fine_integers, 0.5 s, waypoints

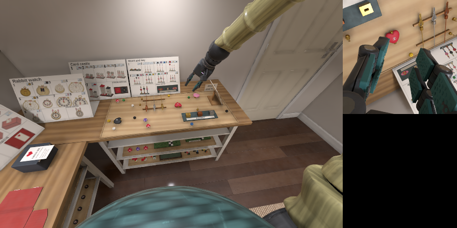R 732 -204 273, 34 31 -89, 47 76 45, 40. Base. Head -7 45. Camera 131 -11 653, 70 -9 -71, -12 -99 0
73165,-20445,27275,8176,27127,5919,4036,0,0,0,-1229,7855

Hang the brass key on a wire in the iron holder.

79038,-14140,23917,17003,20384,9192,4037,-8,-1,-4,-1238,7854
